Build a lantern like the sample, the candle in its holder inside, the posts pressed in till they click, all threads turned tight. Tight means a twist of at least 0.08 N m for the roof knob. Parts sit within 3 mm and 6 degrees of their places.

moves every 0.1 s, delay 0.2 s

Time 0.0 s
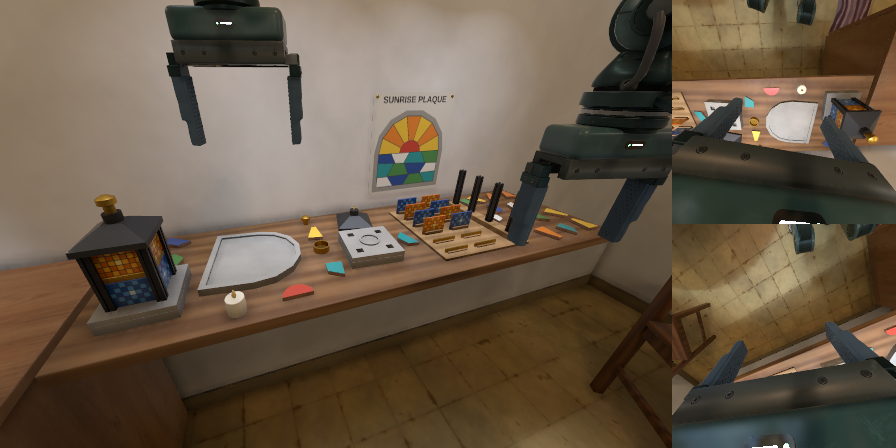C527 R571541318500600500400500491110e615495258 L474516333500600500400500491110e439482270 E496527

hold
R500498500 L500498500
R500494500e500494500 L500494500e500494500
R500487500e500487500 L500488500e500486500
R500481500e500481500 L500481500e500481500
R500477500e499478500 L500476500e501480501
R500474500e499477500 L500474500e502480501
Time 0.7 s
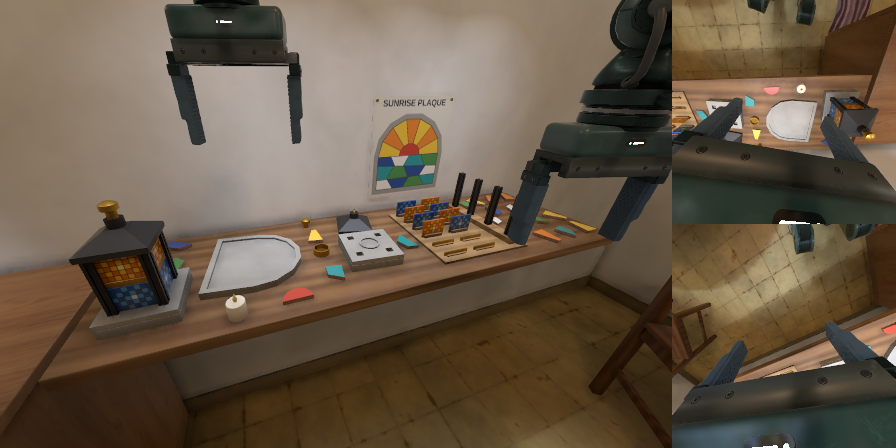C527 R571540318500600500400500491110e615496258 L474515333500600500400500491110e439483270 E496527

R500476500e499478500 L500476500e502479500
R500478500e500479500 L500478500e500479500
R500480500e500479500 L500479500e499479500
R500479500e500479500 L500480500e500479500
R500481500e500480500 L500481500e500479500
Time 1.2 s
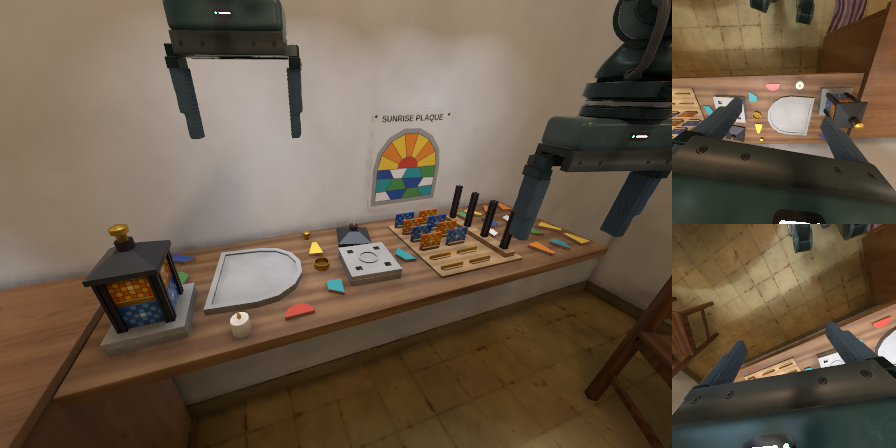C527 R571539318500600500400500491110e614496258 L474514333500600500400500491110e440483270 E496527

R500480500e500480500 L500480500e500479500
R500480500e500480500 L500480500e499479500
R500479500e500479500 L500479500e500479500
R500480500e500479500 L500480500e500479500
R500479500e500479500 L500479500e500479500
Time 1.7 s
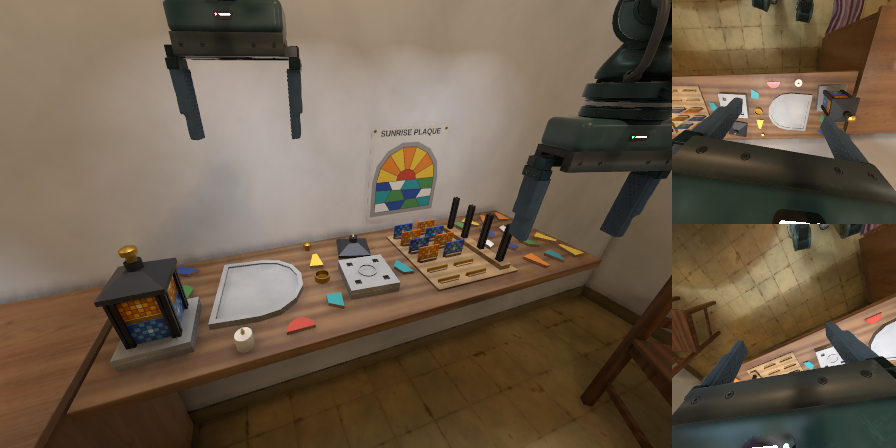C527 R571539318500600500400500491110e614496258 L474514333500600500400500491110e439483270 E496527

R500480500e500479500 L500479500e500479500
R500480500e501480500 L500480500e499479500
R500483500e502481500 L500484500e498479500
R500489500e502485500 L500489500e497483499
R500496500 Le499491499
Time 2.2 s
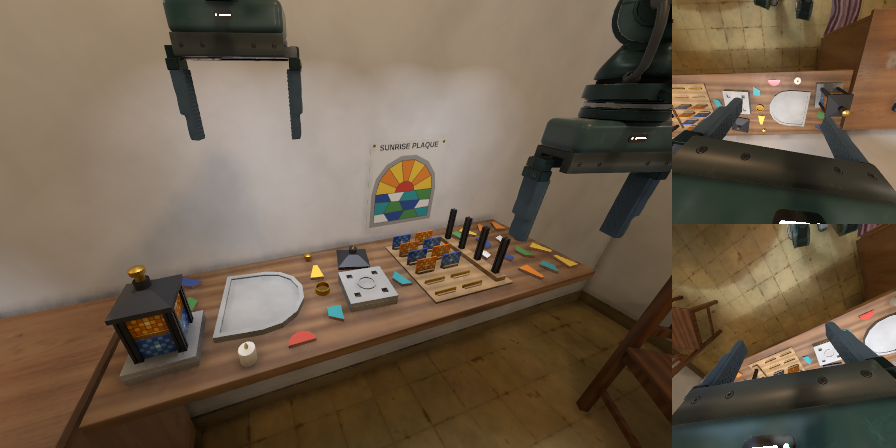C527 R571539318500600500400500491110e615495258 L474515333500600500400500491110e439482270 E496527

hold
hold
hold
L500499500
L500501500500500500460
L498508501500499500460e492502503
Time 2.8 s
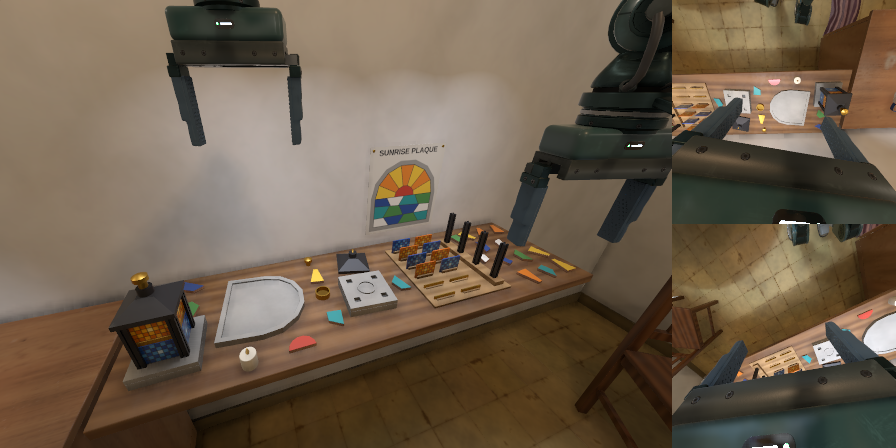C527 R571541318500600500400500491110e615495258 L474516333500600500400500491110e439482270 E496527

L495518502500499500460e483506505
L491530503500498500460e475510508
L489540505500497500466
L488546505500496500500
L488549505500496500500e475515509
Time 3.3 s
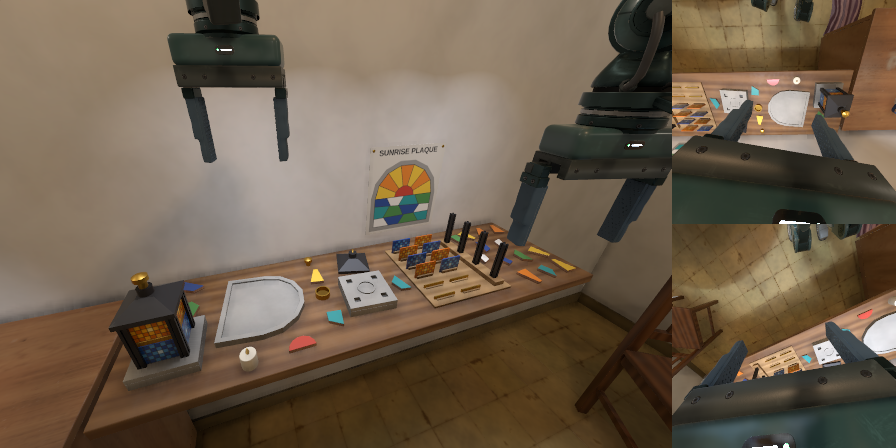C527 R571541318500600500400500491110e615495258 L471528335500600500401500488070e430486273 E496527

L487550505500496500500
L487550505500496500500
L487549505500496500500e479521511
L487550505500497500500
L487550505500497500500
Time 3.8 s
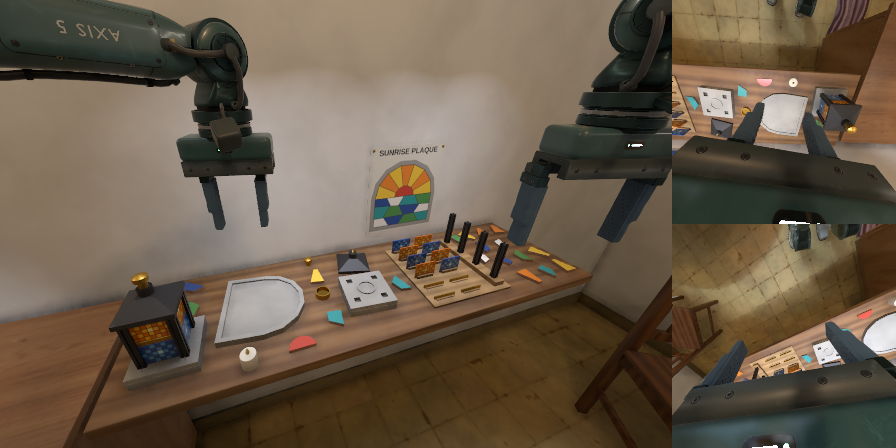C527 R571541318500600500400500491110e615495258 L465552337499600500402499481054e418495278 E496527

L487550505500496500500e484524511
L487550505500496500500e485526512
L487550505500496500500e486528512
L488550505501496500500e488530512
L490550505501496500500
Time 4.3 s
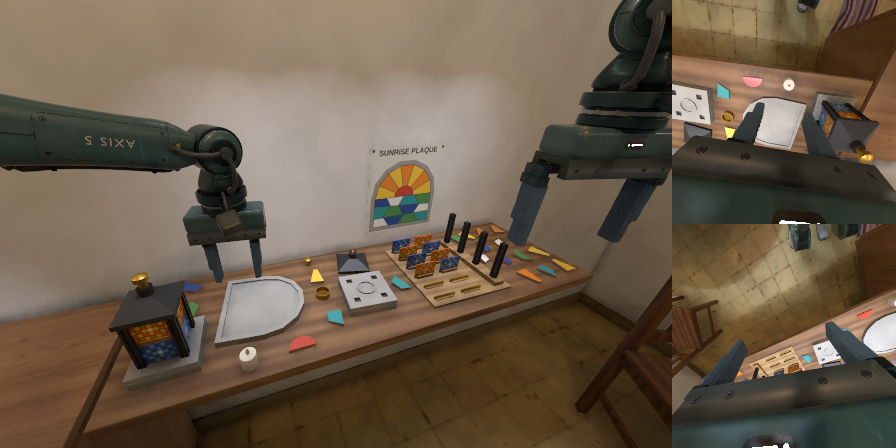C527 R571541318500600500400500491110e615495258 L457582339499600499403499474054e410508284 E496527

L492550504500496500500e494529511
L494550503500496500500e495531511
L496549502501497500500
L497544501501497500500
L499533500e500522507
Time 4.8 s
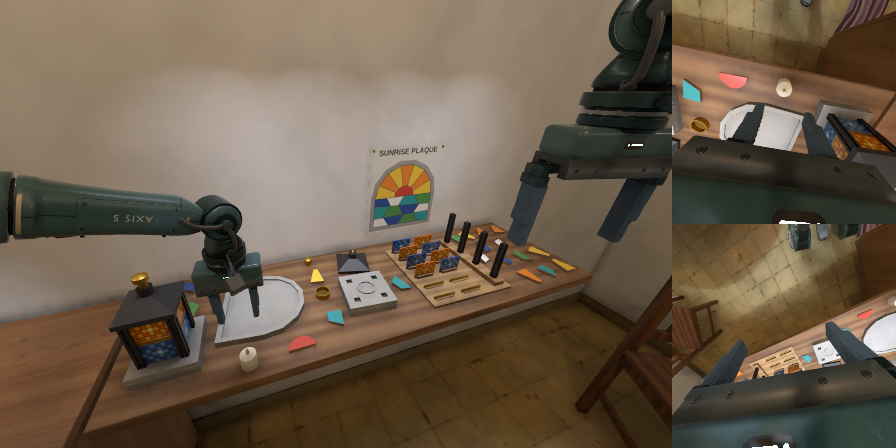C527 R571541318500600500400500491110e615495258 L453606341499600500405499468054e407524290 E496527

L500522500500499500500e498519504
L500513500e498513502
L500507500
hold
hold
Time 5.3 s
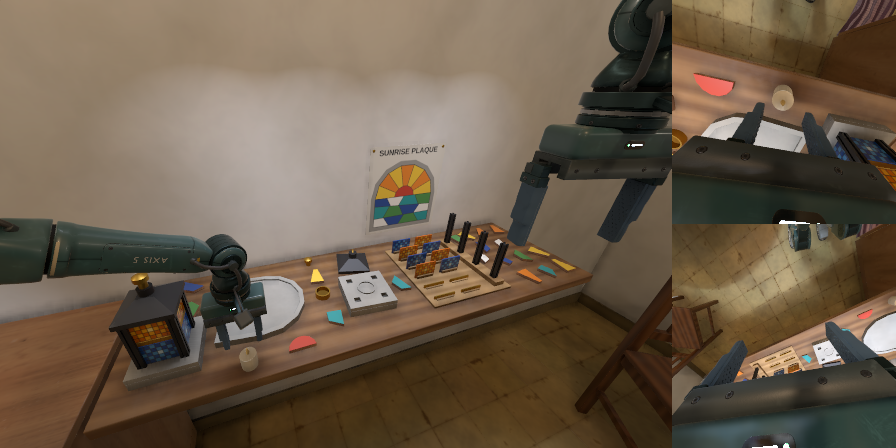C527 R571541318500600500400500491110e615495258 L453620341499600500406499466054e406532292 E496527

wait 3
L501505499
L502512498
L501519499
L501521500
L500518500
